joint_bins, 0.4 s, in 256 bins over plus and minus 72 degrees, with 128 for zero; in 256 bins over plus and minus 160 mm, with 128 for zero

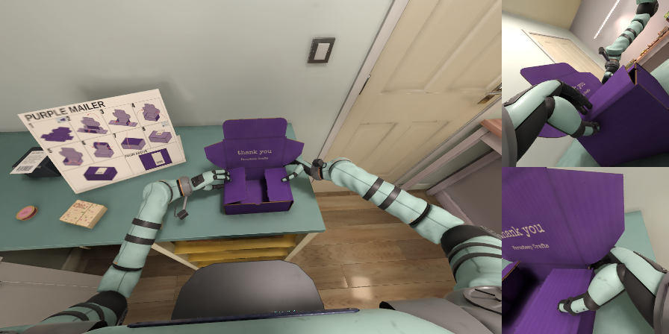R joints 25 54 -39 104 87 -36 64, 462 -141 71, -11 85 -51, 97 -1 -23, 68, tips 19 -2 104, 18 78 105, 3 79 105. L joints 8 17 -10 105 106 -64 -49, 421 69 85, 28 -67 -69, -27 64 -72, 24, tips 11 -19 105, 18 -57 106, 3 -56 105. Torso joints 309. Base. Head -3 49. Camera 99 -2 581, 61 -3 -79, -5 -100 0

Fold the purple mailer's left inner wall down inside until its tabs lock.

128 128 128 128 128 128 127 166 128 127 128 128 128 128 128 128 128 139 136 116 135 97 117 157 26 128 125 127 127 128 127 129 127 127 128 128 128 128 128 128
